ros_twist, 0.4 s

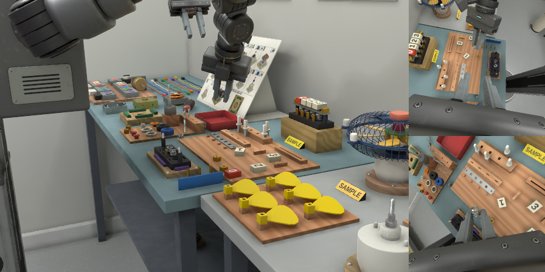R 470 -19 1021, 1 47 -88, 82 -51 -26, 16. L 459 152 1167, 0 -61 -79, -100 0 0, 27. Base. Camera 68 -1175 1274, 28 92 -28, 95 -30 -3

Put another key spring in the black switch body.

right_twist: {linear: {x: -0.017, y: -0.009, z: 0.051}, angular: {x: 0.50, y: -0.61, z: 0.85}}
right_gripper: {position: 0.000}
left_twist: {linear: {x: 0.003, y: -0.133, z: -0.036}, angular: {x: -0.23, y: -0.01, z: 0.00}}
left_gripper: {position: 0.027}
cmd_vel: {linear: {x: 0.000, y: 0.000}, angular: {z: 0.000}}
